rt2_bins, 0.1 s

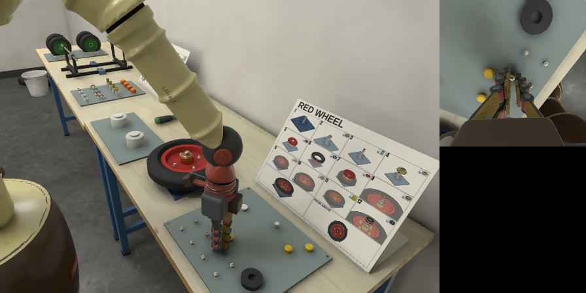R 571 -78 26, 0 0 -100, -59 -80 0, 7. Base. Camera 461 -579 612, 18 84 -52, 98 -19 3

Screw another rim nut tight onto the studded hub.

0 128 130 137 128 128 128 255 128 128 128
